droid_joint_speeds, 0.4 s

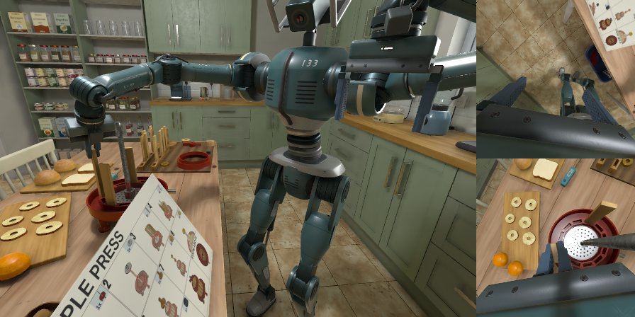R joints 96 29 -110 54 -100 91 -63, 609 -357 251, 0 -46 -89, -100 2 -1, 10. L joints 125 73 -96 122 114 -108 52, 329 307 420, 0 0 -100, 0 -100 0, 110. Torso joints 463. Base. Camera 775 411 490, -67 -65 -35, -70 72 2

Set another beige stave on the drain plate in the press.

[-0.05, -0.01, 0.00, -0.01, 0.00, -0.04, 0.00, 1.00, 0.00, 0.00, 0.00, 0.00, 0.00, 0.00, 0.00, 0.00, 0.000, 0.000, 0.000, 0.000]
